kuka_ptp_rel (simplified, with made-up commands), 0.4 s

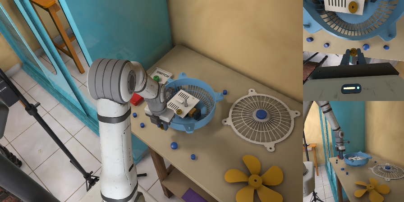R joints -29 23 128 0 28 17, 414 193 96, 1 0 -100, 20 -98 0, 22. Torso joints 521. Camera 20 -334 1095, 36 51 -78, 68 -72 -16

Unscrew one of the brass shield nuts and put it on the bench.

PTP_REL {A1 -1.06, A2 8.44, A3 2.61, A4 0.01, A5 -11.04, A6 9.84}
GRIP(0.1)
